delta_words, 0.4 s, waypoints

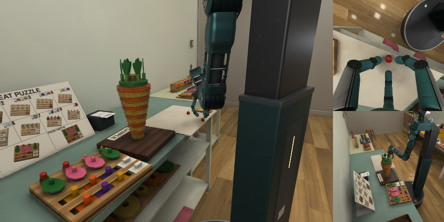R 191 376 1101, 0 100 -1, -59 -1 -81, 37, tips 0 -27 152, 23 13 152, -23 13 153. Base. Camera 1185, -1 30 95, 100 3 0

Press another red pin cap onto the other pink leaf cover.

R down 7 tipaway 0 close 6t500504500i496498500m504497500 B500500500
